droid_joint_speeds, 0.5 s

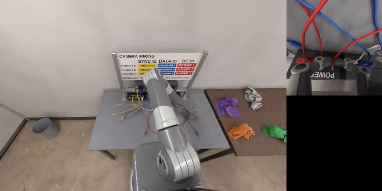R joints -8 76 -37 107 -19 -61 -25, 652 -212 44, 64 -2 -76, 3 100 0, 4, tips 0 -17 159, 30 120 161, 0 11 160, -30 123 158. Torso joints 926. Base. Camera 14 146 988, 61 -9 -79, -14 -99 0

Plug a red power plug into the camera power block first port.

[0.01, 0.01, 0.00, -0.05, -0.04, 0.04, 0.02, 1.00, 0.000, 0.000, 0.000, 0.000, 0.000, 0.000, 0.000, 0.000, 0.000, 0.000, 0.000, 0.000, 0.000, 0.000, 0.000, 0.000]
